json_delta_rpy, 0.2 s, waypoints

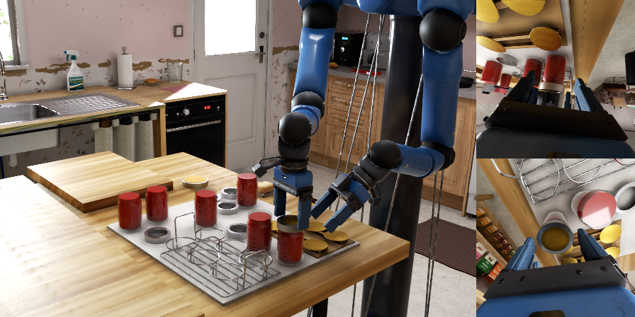R 556 153 123, -1 0 -100, -15 -99 0, 83. L 478 185 109, 68 -28 -68, 38 93 0, 76. Base. Camera 1476 1027 669, -62 -72 -30, -76 65 1

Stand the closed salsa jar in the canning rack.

{"right": {"position": {"x": 0.1, "y": 0.2, "z": -3.3}, "rotation": {"roll": -0.4, "pitch": -0.6, "yaw": 0.0}, "grip": 0.64}, "base": {"forward": 0.1, "left": 0.2, "turn_left": 0.0}}
